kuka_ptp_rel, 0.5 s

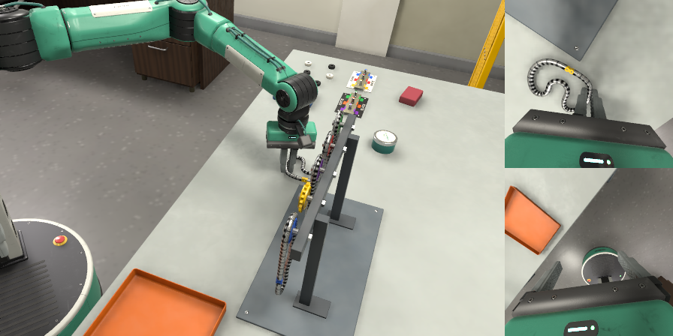R joints 104 2 -87 68 -78 98 -113, 625 83 223, 0 0 -100, 0 -100 0, 110. L joints 101 88 -110 77 92 -82 -40, 463 743 12, 0 0 -100, -48 -88 0, 8. Torso joints 515. Camera 1124 217 704, -64 42 -64, 51 86 5

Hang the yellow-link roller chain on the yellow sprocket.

R: PTP_REL {A1 -0.03, A2 0.06, A3 0.00, A4 0.00, A5 0.00, A6 -0.02, A7 -0.05}
L: PTP_REL {A1 3.86, A2 -1.07, A3 6.23, A4 2.07, A5 -3.02, A6 -8.93, A7 1.26}
L: GRIP(0.0)
